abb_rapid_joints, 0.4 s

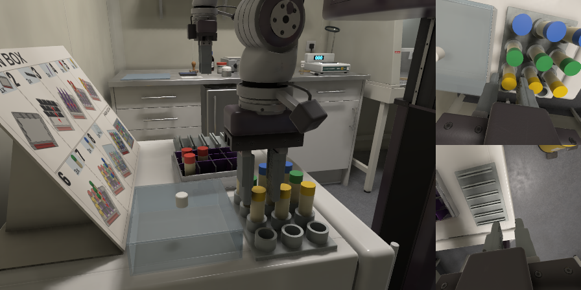R joints 3 35 35 87 0 22 -3, 450 -210 202, 0 0 -100, 1 -100 0, 22. L joints 10 61 29 76 0 13 -101, 449 260 74, 0 0 -100, -100 0 0, 31. Torso joints 881. Base. Camera 577 602 276, -18 -92 -34, -98 20 0
T_ROB_R: MoveAbsJ [3.1,35.3,35.4,87.0,-0.3,21.9,-3.1], vmax, fine, tool0;
T_ROB_R: g_MoveTo 22.4;
T_ROB_L: MoveAbsJ [10.5,61.4,29.3,76.0,0.2,13.3,-100.8], vmax, fine, tool0;
T_ROB_L: g_MoveTo 30.5;
Set_torso [881.5];
Set_base [0.0,0.0,0.0];

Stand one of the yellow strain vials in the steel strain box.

T_ROB_L: MoveAbsJ [10.6,60.6,29.3,76.6,0.3,13.4,-100.9], vmax, fine, tool0;
T_ROB_L: g_MoveTo 16.5;
Set_base [-0.1,0.1,0.0];
